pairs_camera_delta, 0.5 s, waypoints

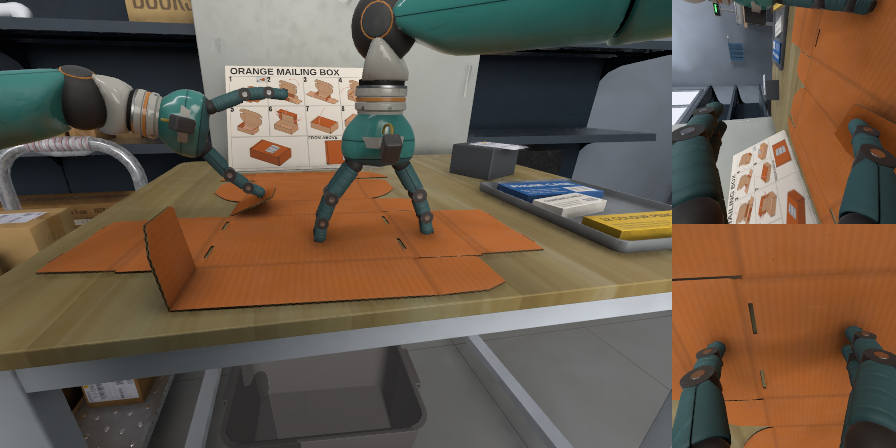R 51 4 422, -1 92 38, -99 4 -10, 126, tips 0 -76 145, 12 74 146, -12 74 147. L -108 -128 482, 90 12 42, -25 93 28, 126, tips 0 81 142, 12 -74 147, -12 -74 147. Base. Head -6 22. Camera 176, 0 -93 -37

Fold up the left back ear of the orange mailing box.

R: position x=+0 y=+13 z=+4 rotation rx=-0.4 ry=-0.2 rz=-0.5 grip=-8 thumb thumb_x=+0 thumb_y=+8 thumb_z=+3 index index_x=+0 index_y=-4 index_z=+2 middle middle_x=+0 middle_y=-1 middle_z=+0 | L: position x=-25 y=-25 z=-11 rotation rx=-0.9 ry=-0.9 rz=+2.3 grip=-1 thumb thumb_x=+0 thumb_y=-4 thumb_z=+2
